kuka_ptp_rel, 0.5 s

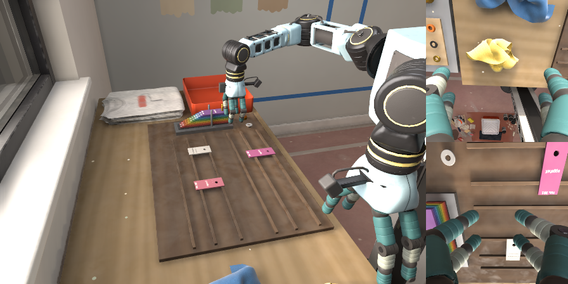R joints 49 88 -55 111 86 -85 -66, 399 -423 922, 1 -1 -100, 3 100 -1, 43, tips 19 -30 130, 19 30 131, -19 30 131, -19 -30 131. L joints 98 64 -79 113 -79 106 -38, 418 259 1072, 0 0 -100, 0 -100 0, 112, tips 19 66 131, 19 -66 131, -19 -66 131, -19 66 131. Torso joints 690. Base. Camera 704 509 1434, -20 -82 -54, -97 25 -1

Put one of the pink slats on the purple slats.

R: PTP_REL {A1 -5.70, A2 -5.04, A3 -4.00, A4 11.97, A5 -10.05, A6 4.30, A7 16.96}
R: GRIP(43.8)
L: PTP_REL {A1 0.00, A2 -0.05, A3 -0.01, A4 -0.05, A5 -0.01, A6 0.00, A7 0.00}
